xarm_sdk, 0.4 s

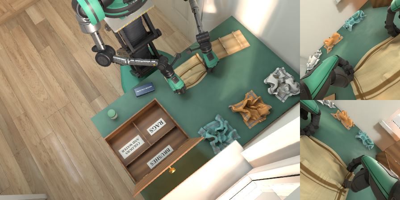R 488 -20 816, -2 0 -100, 99 12 -2, 31, tips 15 26 124, 24 70 126, 6 72 125, -10 40 66, -22 39 60. L 500 190 815, -4 1 -100, -99 12 4, 0, tips 16 -44 122, 23 -56 124, 6 -56 124, -10 -42 57, -21 -41 52. Base. Camera 946 -360 2203, -34 11 -93, 59 80 -12
right.set_servo_cartesian([488.4, -19.8, 816.0, -178.9, -0.3, 96.6])
right.set_gripper_position(271)
right.move_thumb(15.2, 25.6, 124.3)
right.move_index(23.8, 70.3, 125.7)
right.move_middle(6.3, 72.1, 125.4)
right.move_ring(-9.8, 40.0, 65.5)
right.move_little(-21.8, 38.8, 59.6)
left.set_servo_cartesian([499.9, 190.4, 814.8, 177.9, 0.2, -96.7])
left.set_gripper_position(0)
left.move_thumb(15.7, -43.7, 121.8)
left.move_index(23.2, -56.3, 124.5)
left.move_middle(6.2, -55.6, 123.8)
left.move_ring(-10.2, -42.3, 57.2)
left.move_little(-21.4, -41.2, 52.0)
base.move(0.0, 0.0, 0.0)

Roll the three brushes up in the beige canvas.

right.set_servo_cartesian([490.6, -19.3, 815.7, -178.6, -0.3, 96.6])
right.set_gripper_position(205)
right.move_thumb(15.2, 27.8, 124.4)
right.move_index(23.8, 66.5, 125.7)
right.move_middle(6.4, 68.3, 125.5)
right.move_ring(-9.8, 40.0, 65.4)
right.move_little(-21.7, 38.8, 59.7)
left.set_servo_cartesian([499.8, 190.5, 814.9, 177.8, 0.3, -96.7])
left.set_gripper_position(2)
left.move_thumb(15.7, -47.7, 120.8)
left.move_index(23.2, -53.3, 123.5)
left.move_middle(6.1, -53.6, 122.8)
left.move_ring(-10.2, -43.3, 56.2)
left.move_little(-21.4, -41.3, 51.2)
